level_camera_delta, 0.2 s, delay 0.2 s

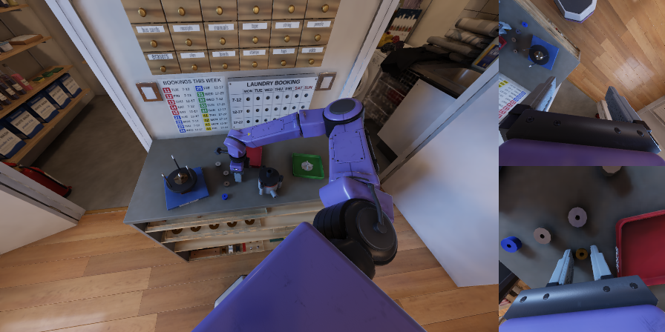R -45 615 451, 0 100 0, 14 0 99, 34. L -445 146 189, 0 100 0, -77 0 -64, 94. Base. Head -40 50. Camera 630, 0 77 64, 100 0 0

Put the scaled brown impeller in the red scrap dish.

R490427498500505500512 L500500500 B500500500 E500500
